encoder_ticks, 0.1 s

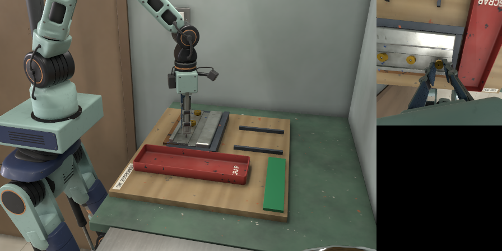R joints 19 21 39 122 -18 43 -171, 410 101 92, 0 1 -100, 38 -92 -1, 23. Torso joints 414. Base. Camera 715 -981 644, -24 86 -44, 96 26 0
2266,2285,2487,3438,1841,2534,98,23,414,0,0,2048

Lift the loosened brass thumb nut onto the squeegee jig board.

2276,2284,2499,3435,1838,2542,103,15,415,0,0,2048
